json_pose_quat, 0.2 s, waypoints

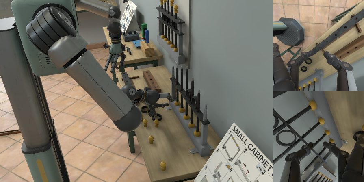R 501 67 933, 85 19 -49, -52 43 -74, 24, tips 0 -22 145, 23 103 129, 0 20 146, -23 103 129. L 320 466 1000, 0 1 -100, 71 71 0, 27, tips 0 24 145, 23 -102 129, 0 -22 147, -23 -102 129. Base. Camera 178 -1009 1618, 14 87 -48, 98 -20 -8
{"right": {"position": [0.501, 0.067, 0.933], "rotation": [0.467, -0.496, 0.706, -0.193], "gripper": 0.024, "thumb": [0.000, -0.022, 0.145], "index": [0.023, 0.103, 0.129], "middle": [0.000, 0.020, 0.146], "ring": [-0.023, 0.103, 0.129]}, "left": {"position": [0.320, 0.466, 1.000], "rotation": [0.001, -0.384, -0.924, -0.003], "gripper": 0.027, "thumb": [0.000, 0.024, 0.145], "index": [0.023, -0.102, 0.129], "middle": [0.000, -0.022, 0.147], "ring": [-0.023, -0.102, 0.129]}, "base": [0.000, 0.000, 0.000]}

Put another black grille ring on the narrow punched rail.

{"right": {"position": [0.488, 0.106, 0.886], "rotation": [0.358, -0.393, 0.843, -0.077], "middle": [0.000, 0.019, 0.146], "ring": [-0.023, 0.104, 0.128]}, "left": {"position": [0.321, 0.466, 1.001], "rotation": [0.000, -0.382, -0.924, -0.002], "index": [0.023, -0.103, 0.129], "middle": [0.000, -0.021, 0.147]}}
